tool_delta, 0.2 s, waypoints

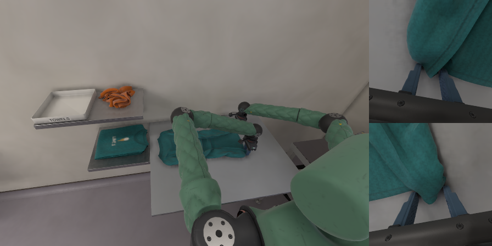R 448 952 991, 0 100 0, -11 0 99, 48. L 452 951 755, 0 100 0, -11 0 99, 34. Base. Camera 966, 1 67 74, 100 -2 0

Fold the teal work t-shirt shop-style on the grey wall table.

R501500498500499500492 L500500499500500500498 B500500500
